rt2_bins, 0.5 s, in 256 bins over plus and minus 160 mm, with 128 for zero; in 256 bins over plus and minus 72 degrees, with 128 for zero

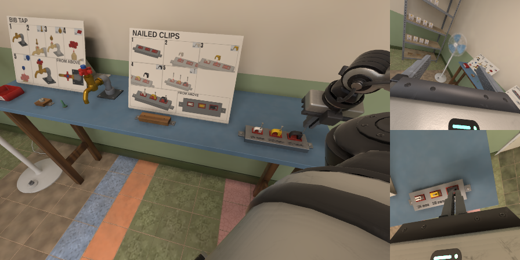R 166 -551 96, 20 -30 -93, -83 -56 0, 5. L 327 499 424, 99 9 -7, 10 -97 23, 110. Head -40 44. Camera 103 -53 431, 55 -46 -70, -64 -77 0

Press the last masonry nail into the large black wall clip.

0 130 125 125 128 128 128 255 128 128 128 128 128 128 0 128 128
